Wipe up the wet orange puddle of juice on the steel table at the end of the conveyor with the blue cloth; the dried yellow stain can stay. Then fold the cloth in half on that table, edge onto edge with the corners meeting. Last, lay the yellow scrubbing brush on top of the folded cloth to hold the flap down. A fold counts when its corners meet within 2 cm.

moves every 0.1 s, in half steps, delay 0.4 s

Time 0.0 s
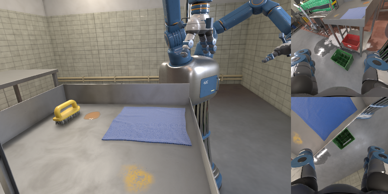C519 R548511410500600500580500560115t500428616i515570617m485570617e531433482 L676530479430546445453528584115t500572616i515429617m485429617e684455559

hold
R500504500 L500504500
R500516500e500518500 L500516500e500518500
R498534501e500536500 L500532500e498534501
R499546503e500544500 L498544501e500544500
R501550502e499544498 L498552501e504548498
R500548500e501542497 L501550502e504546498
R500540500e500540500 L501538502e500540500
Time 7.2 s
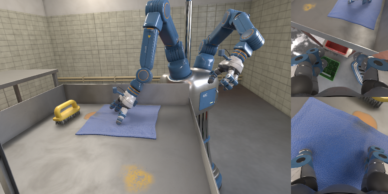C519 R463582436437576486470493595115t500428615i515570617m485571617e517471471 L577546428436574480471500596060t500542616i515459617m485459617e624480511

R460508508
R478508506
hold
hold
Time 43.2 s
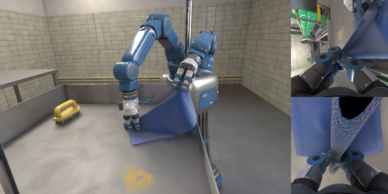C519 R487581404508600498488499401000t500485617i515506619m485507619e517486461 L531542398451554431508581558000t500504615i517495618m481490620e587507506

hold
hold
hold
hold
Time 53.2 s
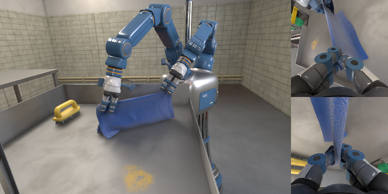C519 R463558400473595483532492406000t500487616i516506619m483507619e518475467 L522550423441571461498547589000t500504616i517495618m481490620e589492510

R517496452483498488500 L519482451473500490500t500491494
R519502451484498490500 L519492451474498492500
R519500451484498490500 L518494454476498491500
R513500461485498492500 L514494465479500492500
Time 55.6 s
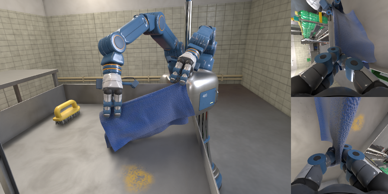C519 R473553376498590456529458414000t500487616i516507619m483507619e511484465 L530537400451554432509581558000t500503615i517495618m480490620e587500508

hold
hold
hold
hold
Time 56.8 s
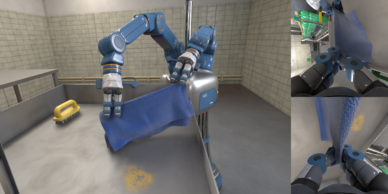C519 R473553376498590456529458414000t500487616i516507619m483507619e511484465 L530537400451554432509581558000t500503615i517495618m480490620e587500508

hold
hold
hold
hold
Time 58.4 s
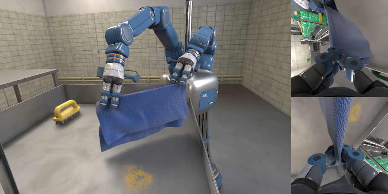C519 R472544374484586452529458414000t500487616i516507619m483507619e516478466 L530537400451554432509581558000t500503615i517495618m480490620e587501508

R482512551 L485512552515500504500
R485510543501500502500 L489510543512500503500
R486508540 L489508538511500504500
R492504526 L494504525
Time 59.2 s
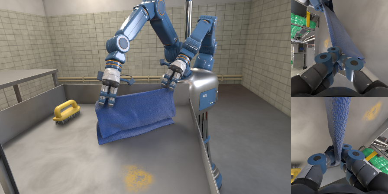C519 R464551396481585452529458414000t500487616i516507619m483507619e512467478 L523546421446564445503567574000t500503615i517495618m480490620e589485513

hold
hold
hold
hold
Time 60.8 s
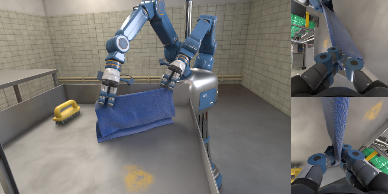C519 R464551397480585452529458414000t500487616i516507619m483507619e512466479 L522546421446564445503566575000t500503615i517495618m480490620e589485513

R495514485501502502500 L498516486
R495510485501502502500 L500514487503498501500
R498508490501500502500 L502510490
hold
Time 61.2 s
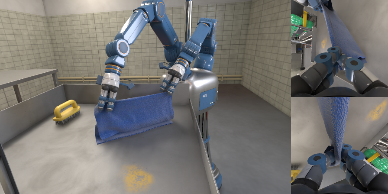C519 R463556395479586453530460413000t500487616i516507619m483507619e512469476 L521551419446565447503565576000t500503615i517495618m480490620e588489512

hold
hold
R498500501
hold
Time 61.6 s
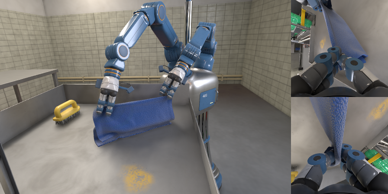C519 R463558392478586454529461413000t500487616i516507619m483507619e512472473 L521554417446566447502563577000t500503615i517495618m480490620e587494510

hold
hold
hold
R501484493 L502486495497500499500
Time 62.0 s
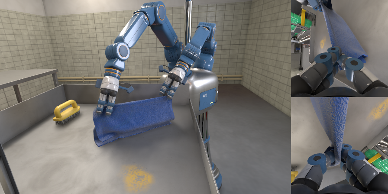C519 R462558392478586454529461413000t500487616i516507619m483507619e512472473 L521554417446565447502564577000t500503615i517495618m480490620e587494510

R502472486 L503476488496500497500
R504478480 L505480487496500497500
R503492479 L505494487
R504498476497500499500 L506500484497500499500
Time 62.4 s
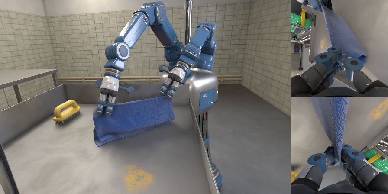C519 R462558392478586454529461413000t500487616i516507619m483507619e512472473 L521553417446565447502564577000t500503615i517495618m480490620e587494510

R505500478 L506502484
hold
hold
hold
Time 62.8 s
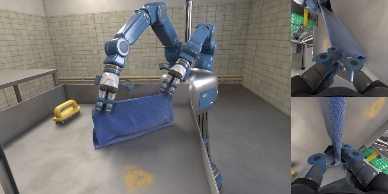C519 R463554388478586454529461413000t500487616i516507619m483507619e513473471 L521550414446565446503565576000t500503615i517495618m480490620e586496510

L502498499
L502498499
hold
hold
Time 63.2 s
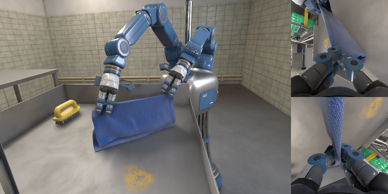C519 R464554385478585453529460413000t500487616i516507619m483507619e514474470 L522550412446564446503566575000t500503615i517495618m480490620e586498509

hold
hold
hold
hold
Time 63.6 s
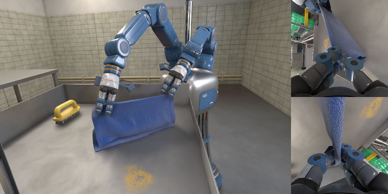C519 R464554385478585453529460413000t500487616i516507619m483507619e514474470 L522550412446564446503566575000t500503615i517495618m480490620e586498509

hold
hold
R495494509 L499494507
R492490519 L496490515
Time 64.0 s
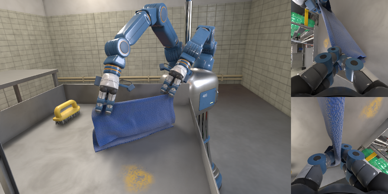C519 R464554385478585453529460413000t500487616i516507619m483507619e514474470 L522550412446564446503566575000t500503615i517495618m480490620e586498509

R491490524 L496490520
R491494522 L496494520
R492498521 L497498517
R493498514 L496498511
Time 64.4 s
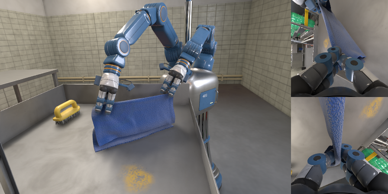C519 R464553387478585453529460413000t500487616i516507619m483507619e513474471 L521550413446564446503566575000t500503615i517495618m480490620e586497509

R498498487 L502496486
R504500461 L508500461
R503514465 L507512463
R500524487 L502520486
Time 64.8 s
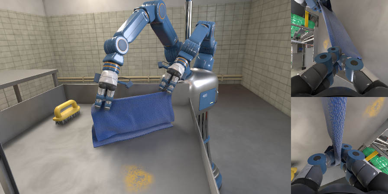C519 R462552391478585453529460413000t500487616i516507619m483507619e513471474 L520549417446564446503566575000t500503615i517495618m480490620e586492511

R495526509 L500524509
R491528524 L497526521
R489528532 L493526528
R489526532 L490526531503500501500
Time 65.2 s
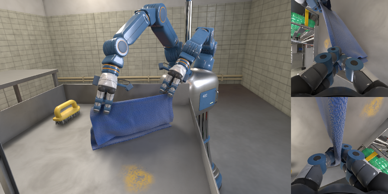C519 R463554385478586453529460413000t500487616i516507619m483507619e513474471 L521550411446565446503566575000t500503615i517495618m480490620e585500509

R491516524 L495516522
R496504511499498498500 L500504509
hold
R500500500500500500500
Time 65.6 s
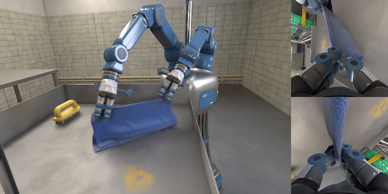C519 R461560390478585453529460413000t500487616i516507619m483507619e511475471 L520555415446564445503566575000t500503615i517495618m480490620e585498509

hold
R498498501
hold
hold
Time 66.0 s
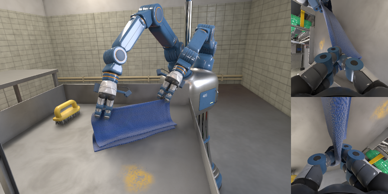C519 R460562392479585452529459414000t500487616i516507619m483507619e509475473 L519557417446565446503565576000t500503615i517495618m480490620e585497510

hold
hold
R494522516 L492526530507498501500
R490544529 L481554558515498504500
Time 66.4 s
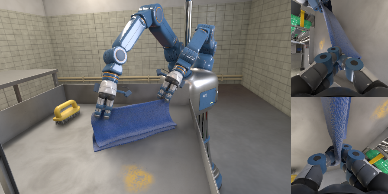C519 R460562392479585453529459413000t500487616i516507619m483507619e509475473 L519557417446565446503565576000t500503615i517495618m480490620e585497510

R486552535 L475564565520500506500
R489550532 L479564559521500508500
R492544526 L484560550520500506500
R496538520 L488550541518500505500
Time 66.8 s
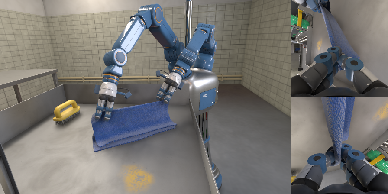C519 R460565395479585453529459413000t500487616i516507619m483507619e508475473 L517561422445566449502562578000t500503615i517495618m480490620e585496510

R496528515 L490538531513500505500
R498518510 L493524523511500504500
R500510504 L499512512
hold
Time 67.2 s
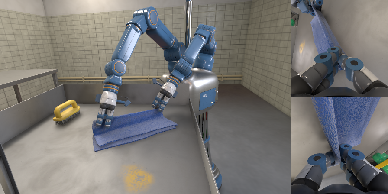C519 R458574400479585453529459413000t500487616i516507619m483507619e503478475 L513573432442570458499551586000t500504616i517495618m480490620e586497509

hold
hold
hold
R495492494498500501500 L498496496497500499500
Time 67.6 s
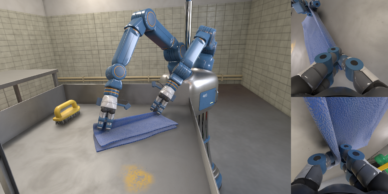C519 R457579402479585453529459413000t500487616i516506619m483507619e500479475 L511578437441571463498545589000t500504616i517495618m480490620e586500508

R491488486496500500500 L492490488494500496500
R488492479495500498500 L490492483491500495500
R486496476 L490498478492500497500
R492498484497500499500 L495502485
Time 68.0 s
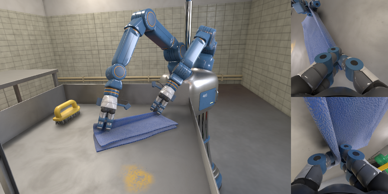C519 R457579402479585453529459413000t500487616i516506619m483507619e500480475 L511578437441571463498545589000t500504616i517495618m480490620e586500508

hold
hold
hold
hold
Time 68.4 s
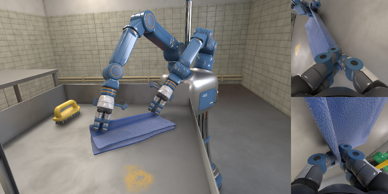C519 R455577398479584450529457415000t500487616i516507619m483507619e500481474 L509577433442570459499550587000t500504616i517495618m480490620e583502509

R497502499i499494497
Rt500501498i499503501m502503501
R497500504t500484501i499520502m502520502
R495498504t500476500i499530500m501530499
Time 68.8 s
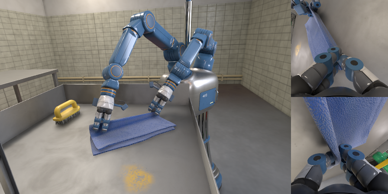C519 R455577398479584450529456415000t500487616i516507619m483507619e499482474 L509577433442570459499550587000t500504616i517495618m480490620e582503509

R494496507t500473500i499532497m501529499
R495494509i499524497m500520498 L500498500
R493488514m500514498
R491482518
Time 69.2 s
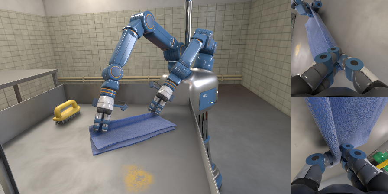C519 R454578398479584450529456415009t500481616i516512621m485514620e499482475 L509577433442570459499550587000t500504616i517495618m480490620e582503509

R490474520i500504499m500505499
R489468523
R488460521
R487456519
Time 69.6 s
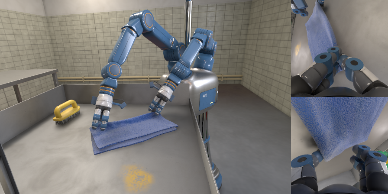C519 R453576401479584450529456415056t500459616i515538618m485537618e498481477 L509577432442570459499550587000t500504616i517495618m480490620e582502509

R492456515
R494462512
R498478505
hold
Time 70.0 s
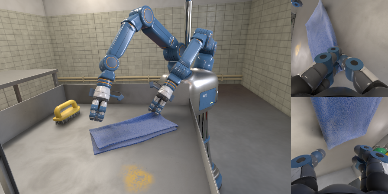C519 R450568405479584450529456415060t500458616i515540617m485541618e498476481 L509577433442570459499550587000t500504616i517495618m480490620e582502509

hold
hold
R505500497500504496500t500497500i500503500m500503500
R514500491499508489500t500495500i500505500m500505500e511502486
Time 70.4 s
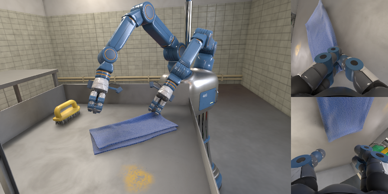C519 R449562407479584450529456415061t500458616i515541617m485541618e499471484 L509577433442570459499550587000t500504616i517495618m480490620e582502509

R525502482499514483500i500505500
R531502477499520478500
R535502477497522475500
R539502475498524472500
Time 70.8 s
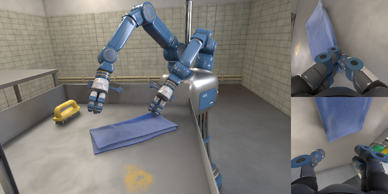C519 R450562407480584450527456415061t500457616i515541617m485541618e499471484 L509577433442570459499550587000t500504616i517495618m480490620e582502509

R537502476499524474500
R538502473499522474500
R538502473496524473500
R539502475496524473500
